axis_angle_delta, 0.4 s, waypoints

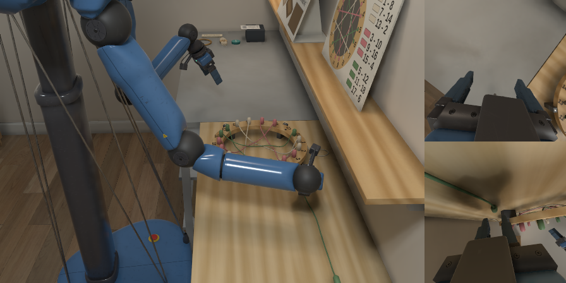R 598 -210 804, 28 75 -60, -94 35 0, 28. L 387 403 904, 42 20 -89, 37 -93 -3, 94. Base. Camera 215 -1175 1578, 9 84 -53, 99 -12 -2

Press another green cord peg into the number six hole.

right position: -0.2 0.0 -2.4; rotation: 0.01 0.01 -1.00 2.5
left position: 0.1 0.0 0.0
base: 0.0 0.0 0.0
